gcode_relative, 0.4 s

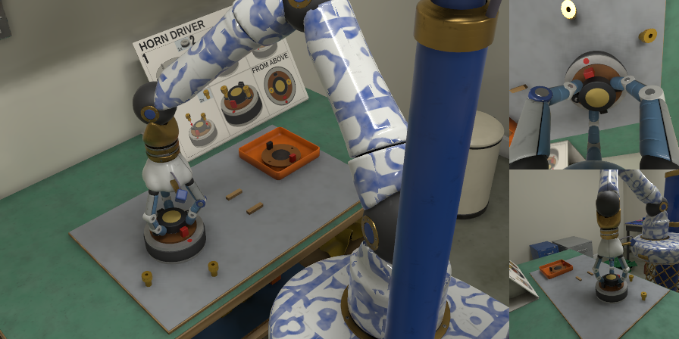R 510 90 78, 0 0 -100, 74 67 0, 51, tips 0 -28 146, 31 18 146, -32 18 146. Base. Camera -289 537 834, 63 -51 -59, -66 -75 -5

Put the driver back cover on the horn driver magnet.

G91 G1 X0.3 Y0.1 Z-6.3 A0.0 B0.0 C0.0 S36.4
M100 (middle) 0.2 1.5 0.3
